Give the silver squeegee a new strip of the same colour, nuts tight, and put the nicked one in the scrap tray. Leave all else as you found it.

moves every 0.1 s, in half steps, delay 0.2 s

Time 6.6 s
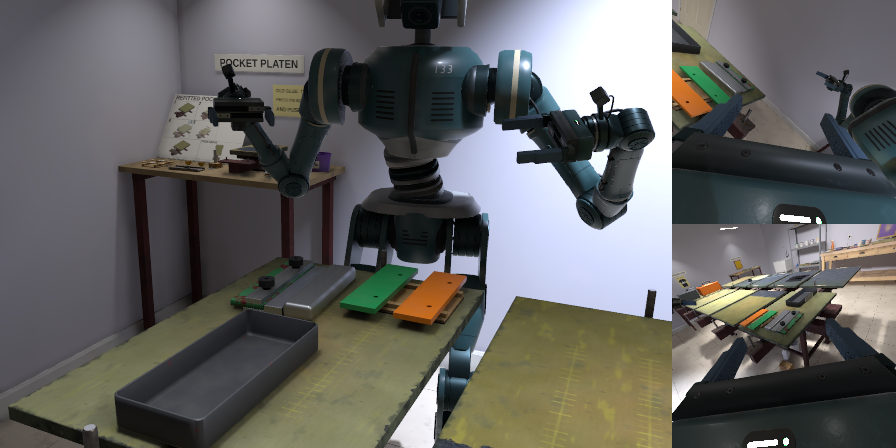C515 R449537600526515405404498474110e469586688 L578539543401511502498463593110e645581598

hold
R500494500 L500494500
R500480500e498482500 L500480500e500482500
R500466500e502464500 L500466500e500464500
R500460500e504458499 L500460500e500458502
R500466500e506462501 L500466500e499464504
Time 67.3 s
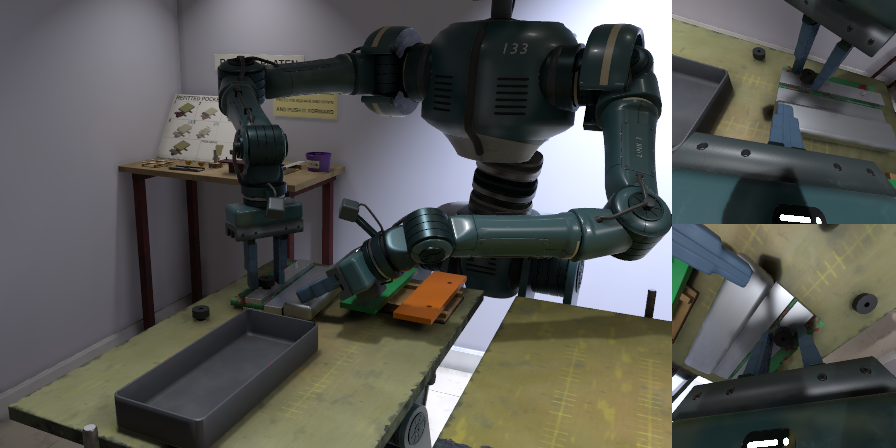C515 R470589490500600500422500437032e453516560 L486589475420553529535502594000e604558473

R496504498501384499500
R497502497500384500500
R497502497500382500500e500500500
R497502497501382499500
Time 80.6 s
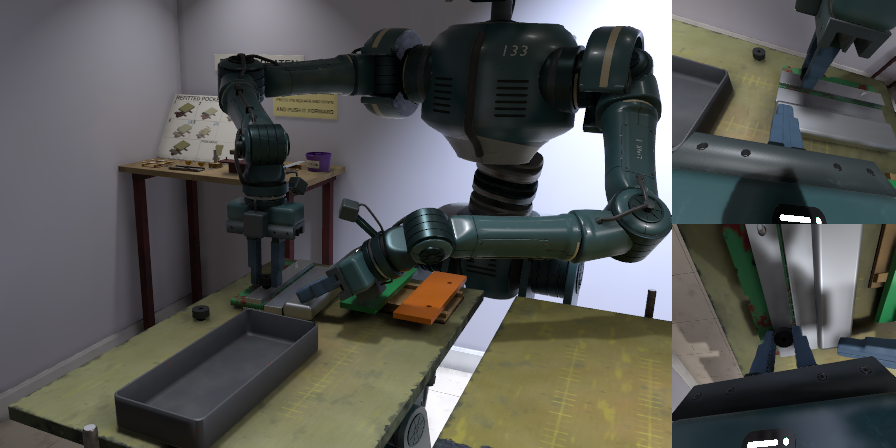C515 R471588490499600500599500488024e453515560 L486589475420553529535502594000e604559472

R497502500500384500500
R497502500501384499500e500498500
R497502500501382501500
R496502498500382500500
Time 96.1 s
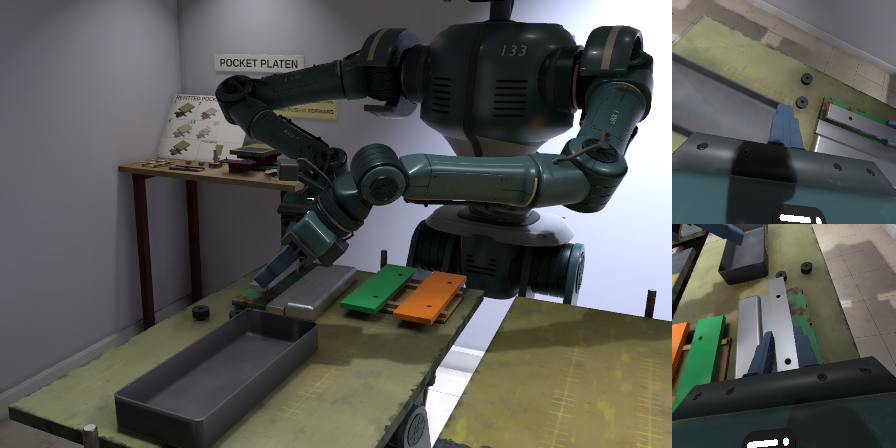C515 R484583505469557424407500538027e448529590 L474576455430571513518500598000e585540469

R530524488e511520459
R510526496
R500516500
hold
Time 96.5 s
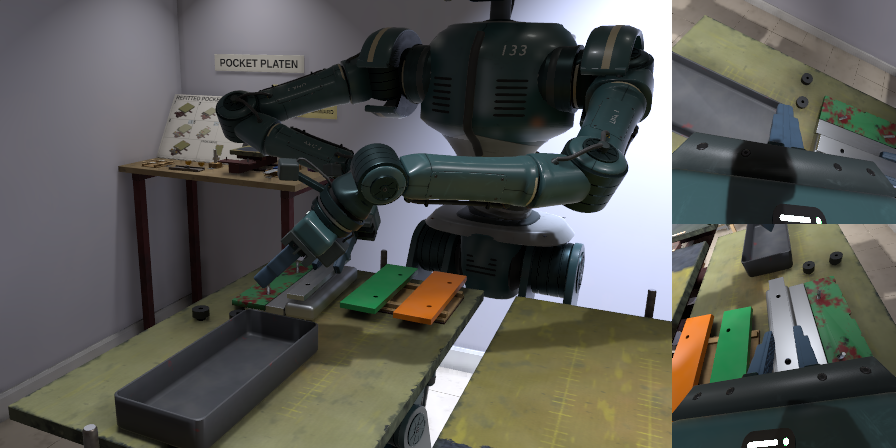C515 R494588500469557424407500538027e451534580 L474576455430571513518500598000e585540469

hold
R499504501503500500539
hold
hold
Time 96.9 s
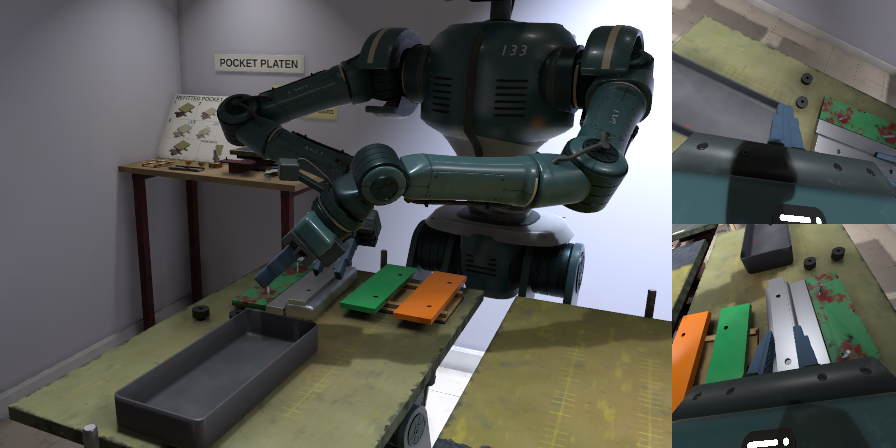C515 R494588500469556423407500538027e451534580 L474576455430571513518500598000e585540469

hold
hold
hold
hold
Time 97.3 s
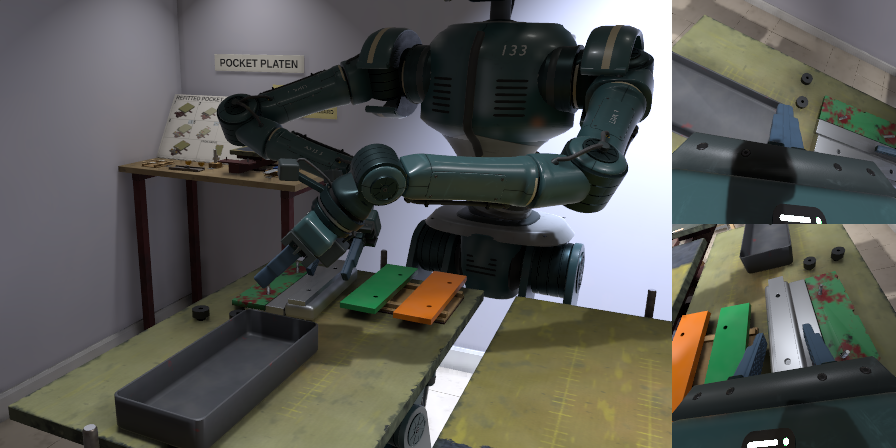C515 R494589500469557424407500538060e451534580 L474576455430571513518500598000e585540469

hold
R499486501 L494502514500502500500
R496464501500500497500 L483506541500508500500
R480462508504500490500 L474508566500512500500
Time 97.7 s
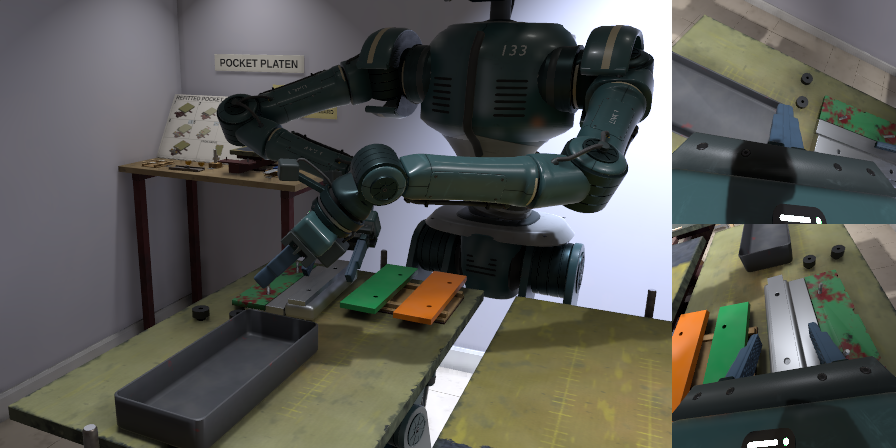C515 R494588500469557424407500538066e450534580 L474576456430571513519500598000e584540469

R459478517512498483500 L468510585499516499500
R444492525515498478500 L465512594499516499500
R441498528515498475500 L464512592500516500500
R446502527515498475500 L470516578500516500500
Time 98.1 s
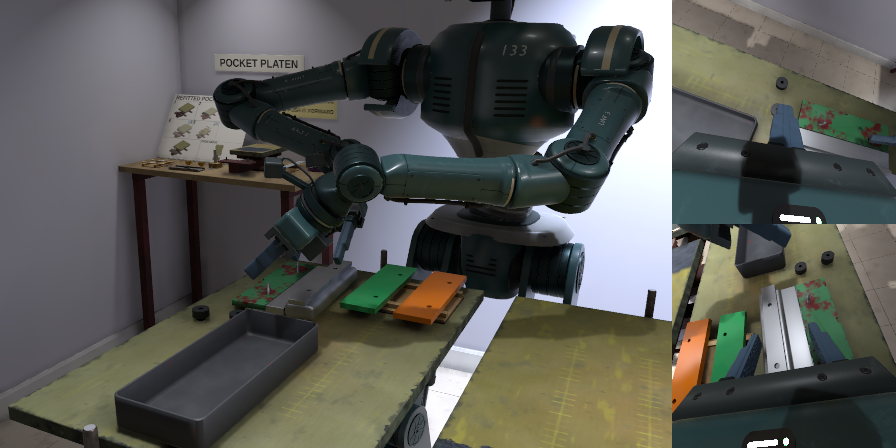C515 R486582504477566428408508537066e447524593 L467578474433571520529500596000e578541474

R451506521513498476500 L480524557500512500500
R467506515509498483500 L488524534
R486502505 L495514513500502500500
hold
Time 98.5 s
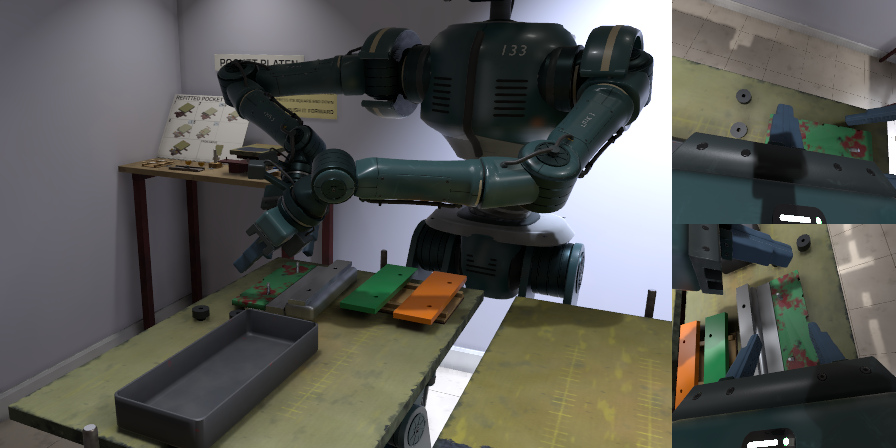C515 R476583509490575434409520537066e447517607 L462583487435571526537500593000e573543479

hold
hold
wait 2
R503500503
R503498503
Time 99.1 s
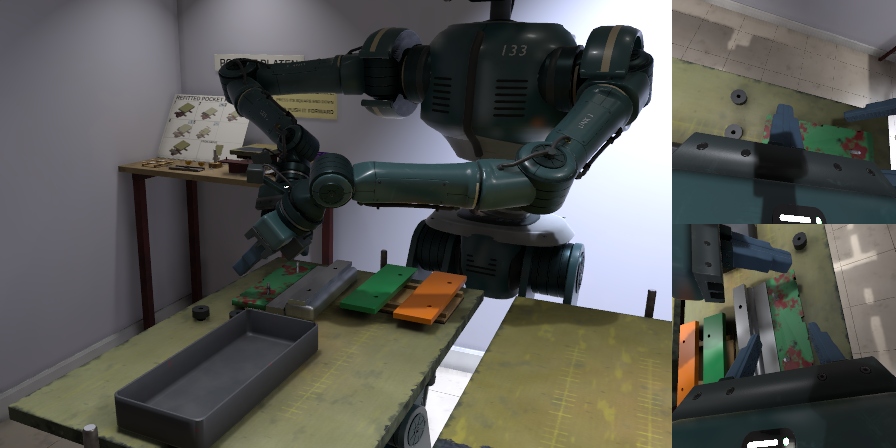C515 R475583509490575435409521537066e447517607 L462583487435571526538500593000e572543479

hold
R500500500
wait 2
R496512493 L500512497500498500500
R491528484499498499500 L499532496501496501500
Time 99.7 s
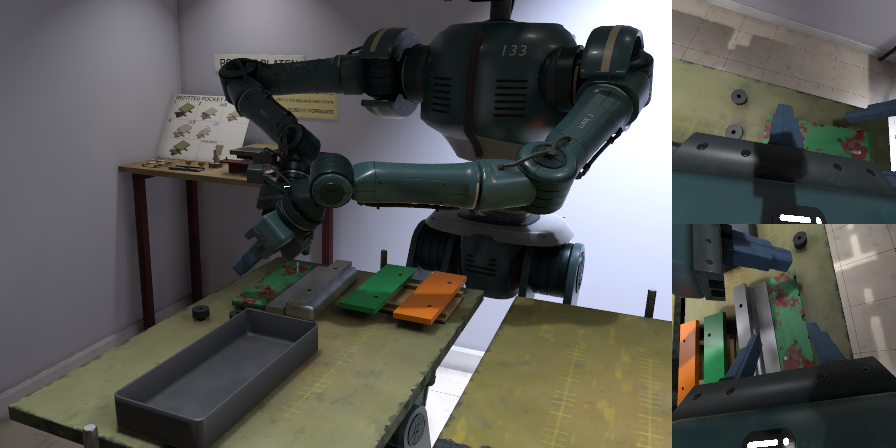C515 R476583509490575435409520537066e447517607 L462583487435571526538500593000e572543479

R492536486 L499540496503496500500
R497536494 L499536499
R500530500 L499528499
R501524501 L500522500
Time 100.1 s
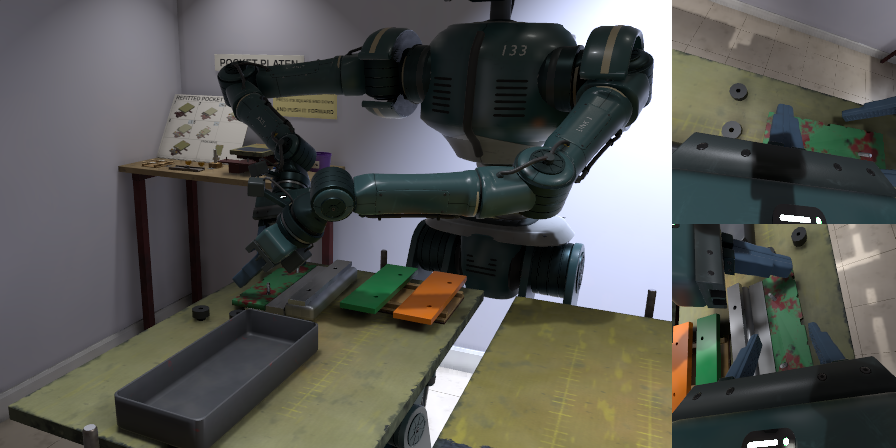C515 R474589507491575434409521536066e447520604 L461589487434571526536499593000e572546481

R500516500 L500512500
L501510499
hold
hold
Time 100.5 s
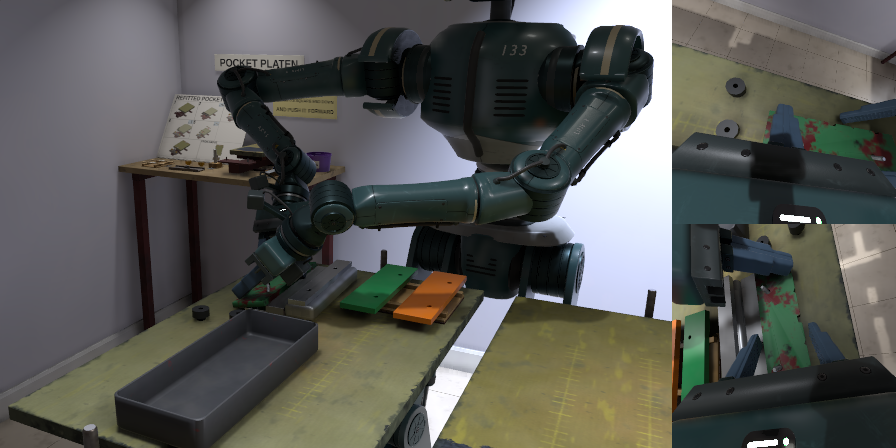C515 R474593507491574434409521536066e447521603 L461592487434570526536500593000e572547483

R500506500501500499460
R500506500501500499460
R497506500501500499460
R497506500501500499490
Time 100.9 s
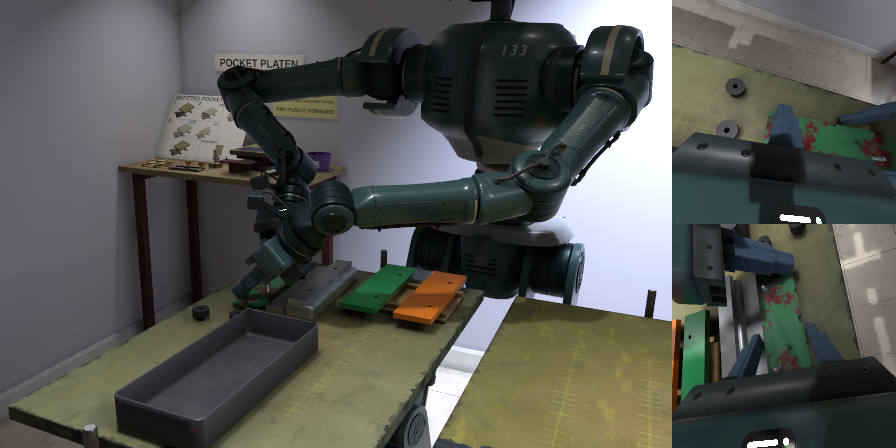C515 R474592507491574434409521536057e447521603 L461592487433570526536500593000e572547483

R497506500501500499490
R497506500501500499490
L503508497
R496502501504500507500 L503486497
R496496501508500517500 L503454497
R497492500511500526500 L516436485500496500500
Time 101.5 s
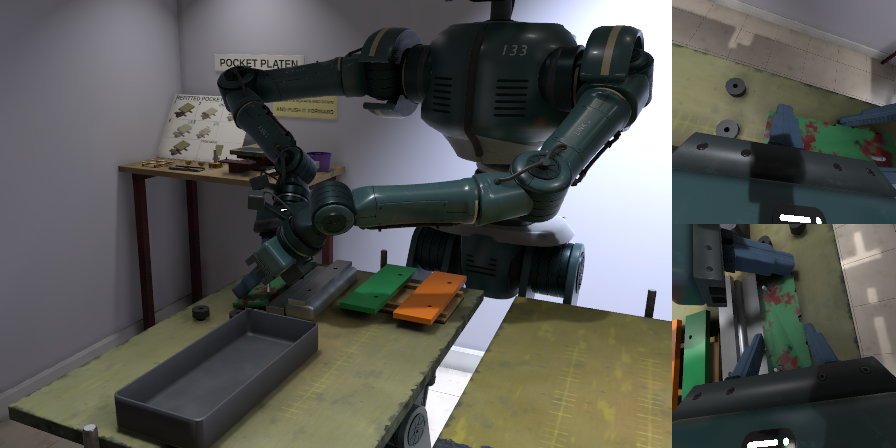C515 R474592507490575434409519536056e447521603 L462591487434570526536499593000e572547482

R499488501511500526500 L542444463500490503500
R500482500507500519500 L564464442501488504500
R500476500e497482491 L575484431501486504500
R500468500e497480500 L581496429503484503500e589518466
